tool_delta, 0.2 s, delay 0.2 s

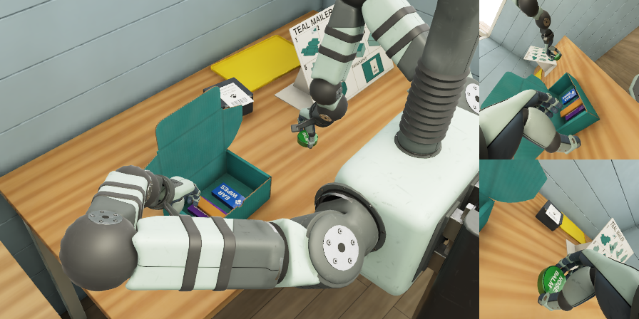R 176 875 976, 1 100 0, -22 0 97, 47, tips 13 8 105, 17 68 105, 3 68 105, -11 62 102. L -115 812 667, 3 100 4, -46 4 -89, 55, tips 12 -6 104, 18 -73 105, 3 -73 105, -10 -73 102. Base. Camera 1010, 0 70 71, 100 0 0

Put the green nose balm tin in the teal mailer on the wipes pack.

R513495500500500476486t501519498i500489499m500493499r500499500 L494502493506508482501t500500500i500500500m500500500r500500500 B500500500
